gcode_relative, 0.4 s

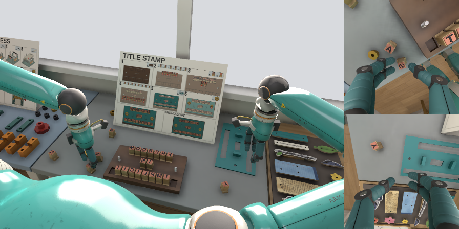R 467 -321 904, 0 0 -100, 99 15 0, 28, tips 0 -23 145, 12 22 147, -12 22 147. L 347 183 851, 0 0 -100, -62 -78 -1, 28, tips 0 23 146, 12 -22 147, -12 -22 147. Base. Camera -77 -196 1451, 76 19 -63, 25 -97 1

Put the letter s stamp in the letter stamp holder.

T2 G91 G1 X-0.9 Y0.5 Z-18.4 A0.1 B0.1 C-0.3 S23.8
T2 M100 (thumb) 0.0 -1.2 0.0
T2 M100 (index) 0.0 1.2 0.1
T2 M100 (middle) 0.0 0.8 -0.3
